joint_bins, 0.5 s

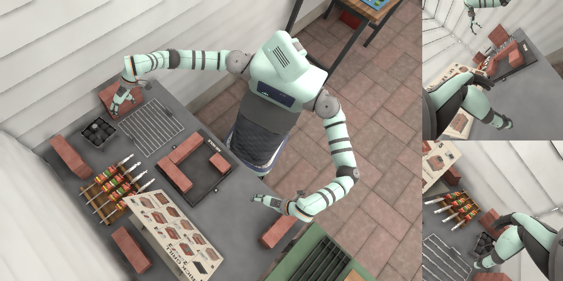R joints 75 79 -12 74 101 -116 56, 605 -505 293, 0 -1 -100, 97 -26 0, 73, tips 13 -3 104, 20 81 105, 5 82 105. L joints 71 60 -36 82 136 -83 -25, 604 181 123, 2 -22 -97, -22 95 -22, 73, tips 13 4 104, 20 -82 105, 5 -82 105. Torso joints 128. Base. Camera 971 65 1295, -39 -17 -91, -51 86 6

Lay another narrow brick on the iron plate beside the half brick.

128 128 128 128 128 128 128 230 128 128 128 128 128 128 128 128 128 142 125 141 62 150 46 22 232 128 128 128 128 128 128 128 128 128 128 128 128 128
